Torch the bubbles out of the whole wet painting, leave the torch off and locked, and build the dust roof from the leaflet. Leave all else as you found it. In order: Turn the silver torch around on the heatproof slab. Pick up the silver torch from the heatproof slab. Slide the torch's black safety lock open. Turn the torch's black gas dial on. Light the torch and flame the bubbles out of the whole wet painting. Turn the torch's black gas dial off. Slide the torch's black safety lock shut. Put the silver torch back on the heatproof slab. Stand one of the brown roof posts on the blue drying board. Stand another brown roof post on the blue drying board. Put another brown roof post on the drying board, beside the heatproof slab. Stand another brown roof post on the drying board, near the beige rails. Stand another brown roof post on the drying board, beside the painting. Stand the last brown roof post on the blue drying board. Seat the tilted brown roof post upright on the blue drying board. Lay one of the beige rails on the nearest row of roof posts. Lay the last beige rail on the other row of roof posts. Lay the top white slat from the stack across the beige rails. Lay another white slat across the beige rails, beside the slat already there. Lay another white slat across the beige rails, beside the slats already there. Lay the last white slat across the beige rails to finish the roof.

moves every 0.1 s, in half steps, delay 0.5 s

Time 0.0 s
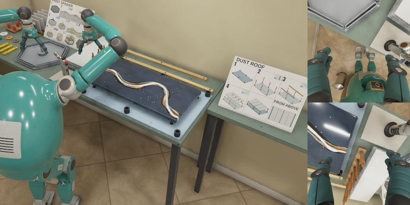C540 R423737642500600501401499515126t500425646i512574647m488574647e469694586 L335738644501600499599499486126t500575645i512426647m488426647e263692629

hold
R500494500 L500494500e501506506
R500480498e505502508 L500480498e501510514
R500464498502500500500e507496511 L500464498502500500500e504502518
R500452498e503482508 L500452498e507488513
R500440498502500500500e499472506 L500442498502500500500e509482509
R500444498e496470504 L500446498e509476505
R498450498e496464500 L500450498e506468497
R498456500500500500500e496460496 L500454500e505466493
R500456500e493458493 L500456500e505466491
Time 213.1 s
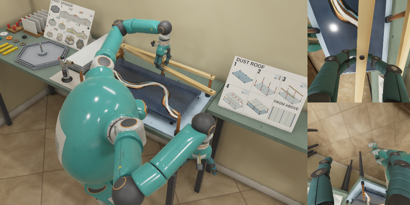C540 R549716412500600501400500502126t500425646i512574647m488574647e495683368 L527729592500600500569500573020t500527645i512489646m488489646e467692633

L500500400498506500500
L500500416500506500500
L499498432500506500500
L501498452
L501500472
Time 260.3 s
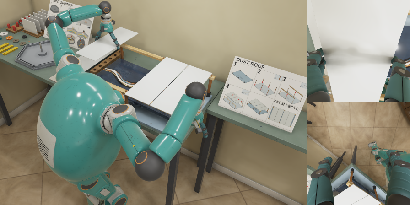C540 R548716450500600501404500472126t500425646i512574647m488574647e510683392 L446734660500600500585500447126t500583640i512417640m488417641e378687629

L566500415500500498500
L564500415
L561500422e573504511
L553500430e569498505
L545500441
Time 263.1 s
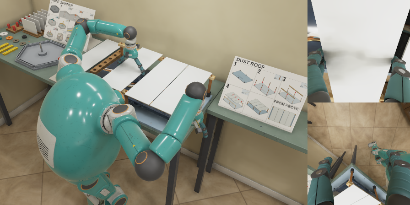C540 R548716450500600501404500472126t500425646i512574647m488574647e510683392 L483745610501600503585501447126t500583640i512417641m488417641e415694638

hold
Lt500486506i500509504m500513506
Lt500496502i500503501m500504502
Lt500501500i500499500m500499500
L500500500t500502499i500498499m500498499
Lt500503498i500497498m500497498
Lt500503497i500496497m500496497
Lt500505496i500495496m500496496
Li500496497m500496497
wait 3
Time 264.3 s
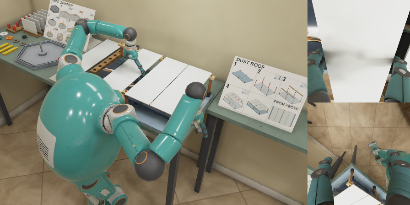C540 R548716450500600501404500472126t500425646i512574647m488574647e510683392 L483746610501600503585501447126t500587638i512415640m488415640e415694638

L500498500498500496500
L500494500495500494500
L498490500495500490500
L500490500493500489500
L506494497
L511498493
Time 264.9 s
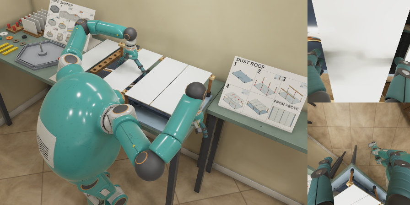C540 R548716450500600501404500472126t500425646i512574647m488574647e510683392 L483746610501600503585501447126t500592635i512410636m488410636e415694638

L515500490500500498500
L515500490
L513500491
L511500493
L504498498
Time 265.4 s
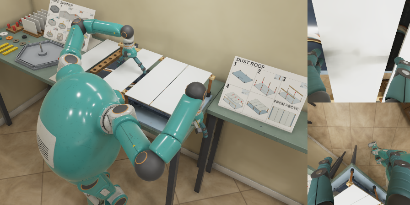C540 R548716450500600501404500472126t500425646i512574647m488574647e510683392 L484744610508600498584492447126t500592635i512410636m488410636e410694638

L494496503
L492496505
L496498502
hold
hold
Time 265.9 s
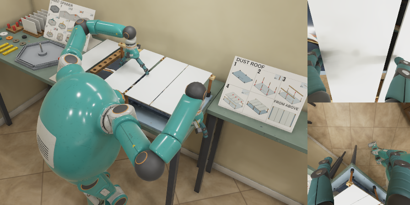C540 R548716450500600501404500472126t500425646i512574647m488574647e510683392 L487744607509600498584491447126t500592635i512410636m488409636e414695638

L500488500
L498476502i500499499m500501500
L489464515t500497502i500502501m500503502
L477462530500500502500t500498501i500501501m500501501
L459476552t500496503i500502502m500503502
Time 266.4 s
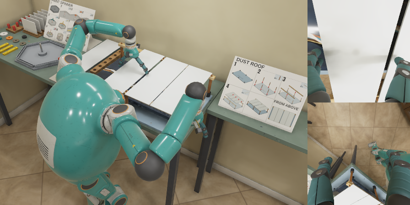C540 R548716450500600501404500472126t500425646i512574647m488574647e510683392 L487743608509600498584491447126t500592635i512410636m488409636e413694638

L445492570500500504500t500492504i500505503m500506503
L438498582t500501499i500499500m500500499e422484487
L436500587500500504500t500503499i500499500m500498499
L434500585t500505498
L434502585500500504500
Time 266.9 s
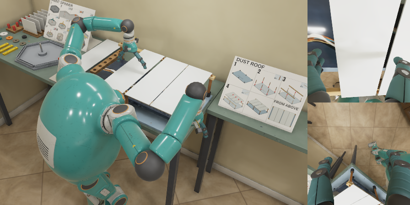C540 R548716450500600501404500472126t500425646i512574647m488574647e510683392 L483736612509600498584492447126t500590636i512410636m488411637e410692637

L434502587
L434502587502500504500
L434500585502500504500
L436500585
L436502585500500504500
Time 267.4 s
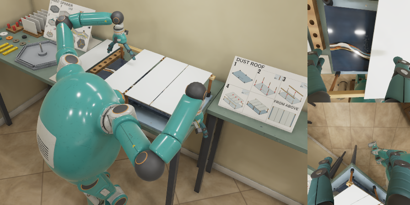C540 R548716450500600501404500472126t500425646i512574647m488574647e510683392 L466735635506600498585494447126t500590636i512411637m488411637e390688634

L436502585
L436504585502500504500
L436508585502500504500
L438520582
L439538578
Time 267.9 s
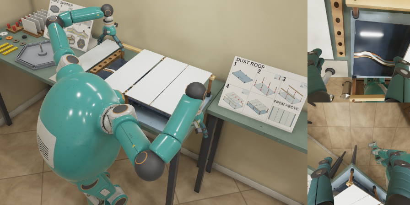C540 R548716450500600501404500472126t500425646i512574647m488574647e510683392 L448736659504600499585496447126t500590636i512411637m488411637e379687629

L447556570502500502500
L452570561
L457582554
L462586546e515524515
L466584542e522524516
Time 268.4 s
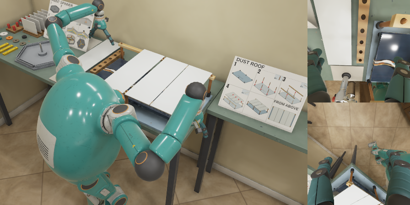C540 R548716450500600501404500472126t500425646i512574647m488574647e510683392 L432738680501600499585499447126t500590636i512411637m488411637e377688629

L471572537e519534514
L478554526e515528511
L485534515500500502500
L495514507
hold
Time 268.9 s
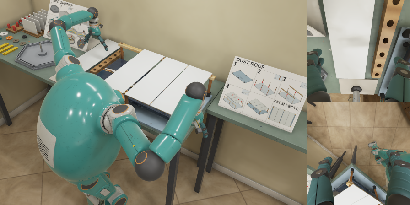C540 R548716450500600501404500472126t500425646i512574647m488574647e510683392 L418760697500600500585500447126t500590636i512411637m488411637e381694632

hold
hold
hold
hold
hold
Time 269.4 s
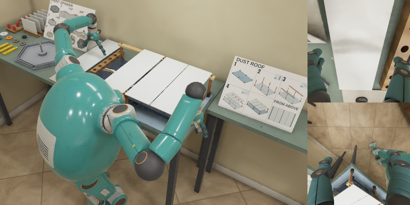C540 R548716450500600501404500472126t500425646i512574647m488574647e510683392 L414770702500600500585500447126t500590636i512411637m488411637e385700634

L498510502
L496522502
L496532502500500498500
L496536502
L498536502
L500532500
L500526500
L500520500
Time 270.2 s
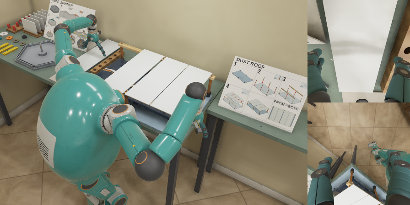C540 R548716450500600501404500472126t500425646i512574647m488574647e510683392 L413773702500600500585500447126t500590636i512411637m488411637e385701635

L500512500
hold
L500502500
hold
hold
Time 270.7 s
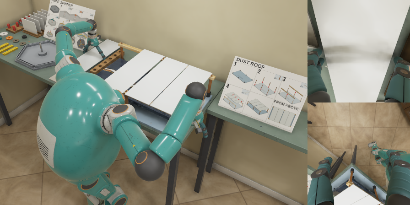C540 R548716450500600501404500472126t500425646i512574647m488574647e510683392 L413782703500600500585500447126t500590636i512411637m488411637e386705635

hold
Lt500492505i500507504m500505503
hold
Lt500492505i500506504m500505503
Lt500499500i500499500m500504503
Lt500496502i500503501m500501501
Lt500488505i500510504m500507503
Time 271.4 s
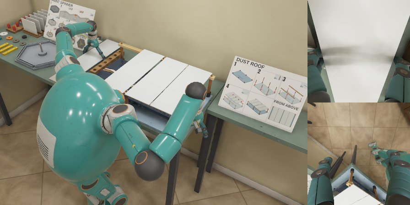C540 R548716450500600501404500472126t500425646i512574647m488574647e510683392 L413783703500600500585500447126t500590636i512411637m488411637e386706635

Lt500481508i500515506m500513505
Lt500480508i500515506m500514505
Lm500513505
Li500514506m500512505
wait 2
L500494500
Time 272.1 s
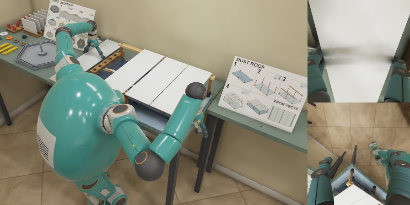C540 R548716450500600501404500472126t500425646i512574647m488574647e510683392 L413783703501600500585500447126t500583640i512416640m488417640e386706635

L500484500
L500470502
L500460500
L500448500
L500438500
L500424500
L502414498
L509412489
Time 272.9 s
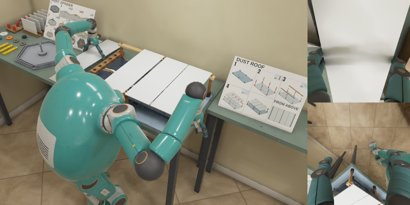C540 R548716450500600501404500472126t500425646i512574647m488574647e510683392 L413778703500600500585500447126t500583640i512417640m488417640e386704635

L518414478
L530422461
L541430446
L550436433
L555442424
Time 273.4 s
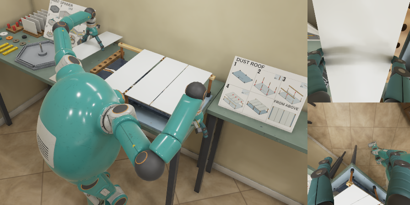C540 R548716450500600501404500472126t500425646i512574647m488574647e510683392 L413759702500600500585500447126t500583640i512417640m488417640e384698634

L556456414
L553470408498500496500
L549486405
L547496401495500494500
L546500399495500494500
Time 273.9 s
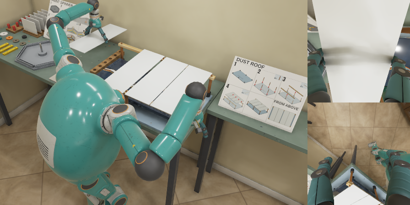C540 R548716450500600501404500472126t500425646i512574647m488574647e510683392 L424739689500600500585500447126t500583640i512417640m488417640e379689630

L544500399495500494500
L546502399495500494500
L545502401495500494500
L539502410495500494500
L537500422
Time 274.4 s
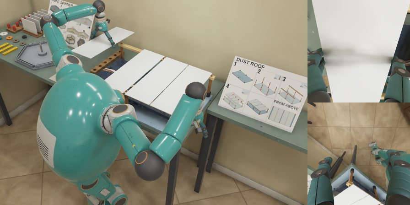C540 R548716450500600501404500472126t500425646i512574647m488574647e510683392 L437734663503600499585497447126t500583640i512417640m488417640e373684626

L528500437498500496500
L521500452
L513504473498502498500
L507506487
hold
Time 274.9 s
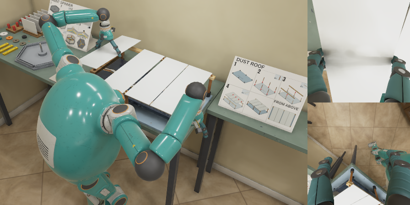C540 R548716450500600501404500472126t500425646i512574647m488574647e510683392 L449734636507600496585492447126t500583640i512417640m488417640e372683624

hold
L500500500
hold
hold
hold
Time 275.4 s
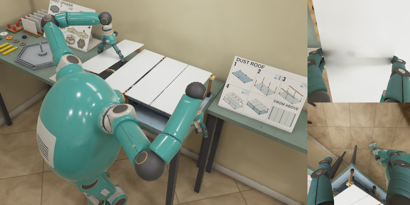C540 R548716450500600501404500472126t500425646i512574647m488574647e510683392 L453735627508600495584490447126t500583640i512417640m488417640e374684626

hold
L500504500502498498500
L500510500504498498500
L498516500508498495500
L498522500508498495500
L498526500506500495500
L498526502502500498500
L496518502
L496510502
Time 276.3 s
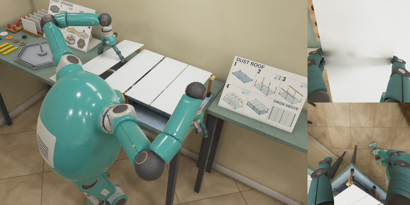C540 R548716450500600501404500472126t500425646i512574647m488574647e510683392 L453737627510599497584490447126t500583640i512417640m488417640e373684626

L498504502
hold
L500500500
Lt500482507i500515506m500513506
hold
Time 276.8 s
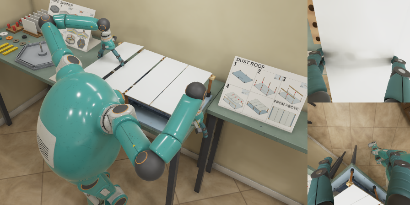C540 R548716450500600501404500472126t500425646i512574647m488574647e510683392 L452743628512599500584490447126t500583640i512417640m488417640e371683624

hold
Lt500491504i500507504m500507503
Lt500501500i500500501m500501500
Lt500502499i500499499m500499499
Lt500503498i500498498m500497498
Lt500503497i500496496m500496497
Lt500506495i500495496m500495497
Lt500506496i500495497
Lm500497498
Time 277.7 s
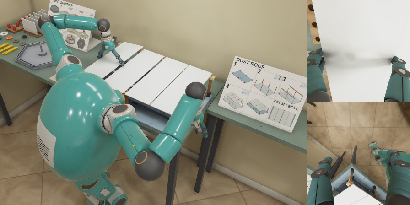C540 R548716450500600501404500472126t500425646i512574647m488574647e510683392 L452744628512599500584490447126t500583640i512416640m488416640e371683624

Li500498499
Lt500501499m500498499
hold
hold
hold
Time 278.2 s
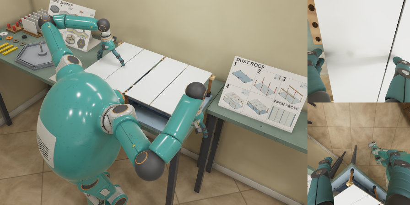C540 R548716450500600501404500472126t500425646i512574647m488574647e510683392 L452744628512599500584490447126t500590635i512411636m488411637e371683624

L500488500
L498472498t500505496i500494497m500495497
L495456494500500502500t500510491i500489493m500489493
L493444487m500490494
L483432470501500506500t500506495i500494496
L471426453499500512500
L469428447499502514500
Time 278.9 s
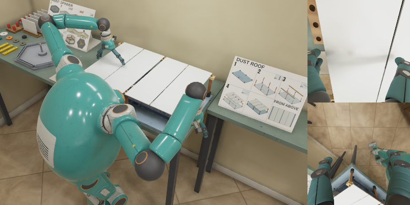C540 R548716450500600501404500472126t500425646i512574647m488574647e510683392 L452742628512599500584490447126t500592634i512409635m488408635e371683624

L471434451499502512500
L478452464499500508500
L486472477499500506500
L493488491
hold
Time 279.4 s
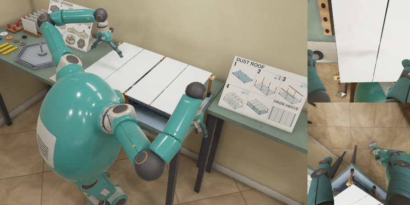C540 R548716450500600501404500472126t500425646i512574647m488574647e510683392 L447725620506600500585495447126t500602625i512398629m488398629e370681623

L500500500
hold
hold
hold
hold
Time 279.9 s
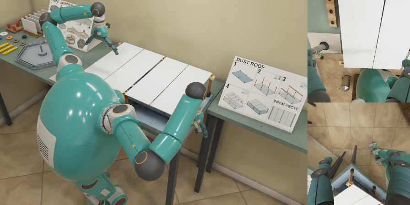C540 R548716450500600501404500472126t500425646i512574647m488574647e510683392 L443715613501600500585500447126t500603625i512398629m488398629e373680624

hold
hold
hold
hold
hold
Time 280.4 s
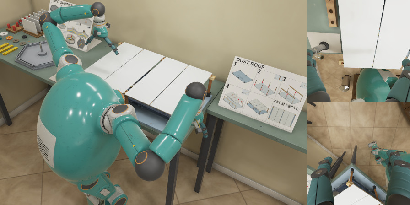C540 R548716450500600501404500472126t500425646i512574647m488574647e510683392 L443715613500600500585500447126t500603625i512398629m488398629e373680624

hold
hold
hold
hold
hold
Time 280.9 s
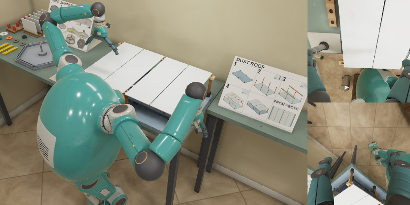C540 R548716450500600501404500472126t500425646i512574647m488574647e510683392 L443715613500600500585500447126t500603625i512398629m488398629e373680624

done
